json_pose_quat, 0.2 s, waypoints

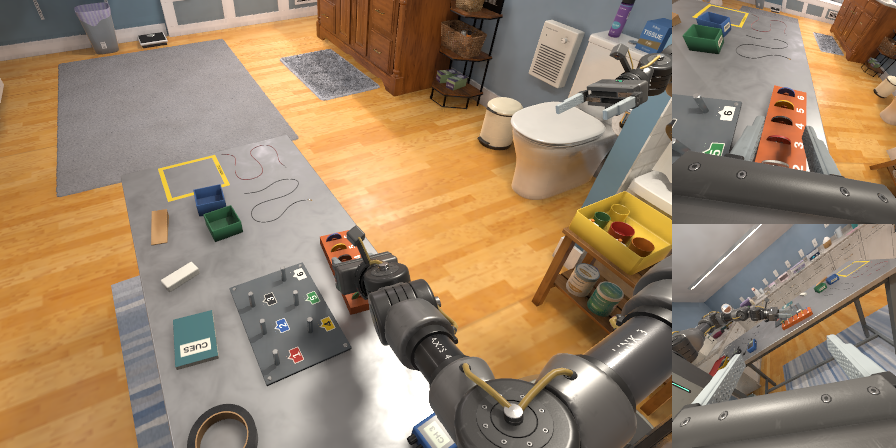R 436 -104 1115, 18 96 -20, 90 -24 -36, 110. L 533 473 927, 80 -28 -53, -33 -94 0, 51. Camera 88 852 1566, 58 -45 -68, -61 -79 0
{"right": {"position": [0.436, -0.104, 1.115], "rotation": [0.488, -0.676, -0.376, -0.404], "gripper": 0.110}, "left": {"position": [0.533, 0.473, 0.927], "rotation": [0.081, 0.862, -0.147, 0.478], "gripper": 0.051}}

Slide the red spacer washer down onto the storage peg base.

{"right": {"position": [0.435, -0.104, 1.115]}, "left": {"position": [0.535, 0.473, 0.923], "rotation": [0.080, 0.862, -0.145, 0.478]}}
